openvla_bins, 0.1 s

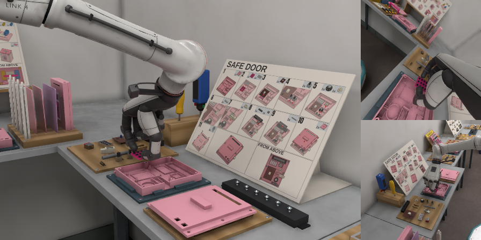R -100 89 952, -5 95 31, -60 -28 75, 19, tips 24 38 154, 24 93 156, 9 63 92, -14 60 81, -31 59 74. Base. Camera 362, 1 -97 -25

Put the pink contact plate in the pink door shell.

129 133 120 129 132 128 6 128 128 128 128 128 128 128 128 128 128 128 128 128 128 128 128 128 128
